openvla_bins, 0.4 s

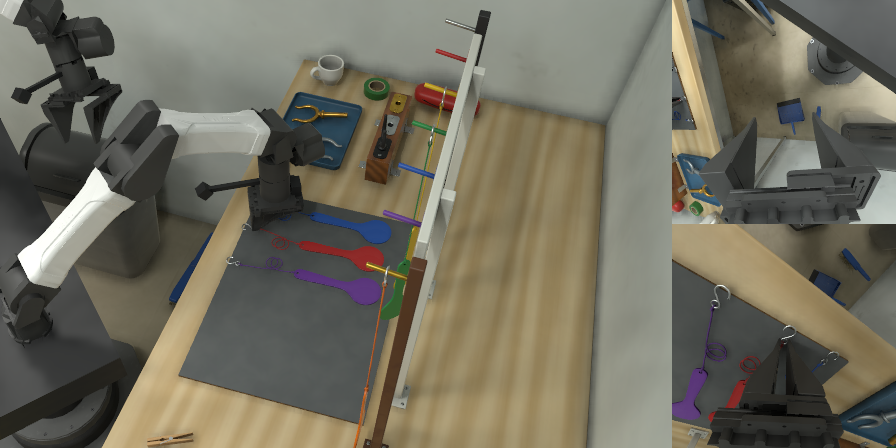R -162 1 1354, -4 63 78, -20 -77 61, 9. L -510 -172 1356, 16 84 52, -93 -5 37, 75. Camera 1080, 4 -63 -78

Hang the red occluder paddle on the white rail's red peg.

132 126 123 134 131 127 0 128 128 128 128 128 128 255
